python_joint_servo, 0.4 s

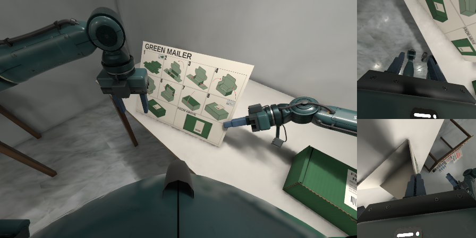R joints 73 74 -94 112 -38 38 -47, 414 -176 92, 16 86 -49, -77 42 48, 3. L joints 89 39 -76 112 95 -102 74, 405 135 179, 0 0 -100, 1 -100 0, 60. Torso joints 324. Base. Head 0 49. Camera 108 0 469, 66 0 -75, 0 -100 0
right.servo_j([1.274, 1.297, -1.645, 1.956, -0.671, 0.662, -0.822])
right.gripper.move(0.003)
left.servo_j([1.561, 0.682, -1.334, 1.958, 1.652, -1.789, 1.291])
left.gripper.move(0.060)
torso.move(0.324)
base.move(0.000, 0.000, 0.000)
head.move(-0.002, 0.851)

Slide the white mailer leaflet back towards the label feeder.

right.servo_j([1.235, 1.402, -1.636, 2.002, -0.634, 0.696, -0.905])
right.gripper.move(0.024)
